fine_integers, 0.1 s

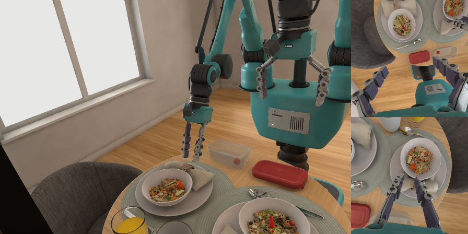R 646 -123 887, 39 -2 -92, 1 -100 3, 32. L 567 147 1082, 0 0 -100, 0 -100 0, 116. Camera 1150 330 1328, -65 -64 -41, -65 75 -14
64621,-12264,88698,30575,251,6146,3161,56707,14728,108236,-31413,7,18,11600

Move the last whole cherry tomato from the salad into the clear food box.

68595,-13335,86324,30224,899,7011,3161,56730,14721,108216,-31410,7,14,11600
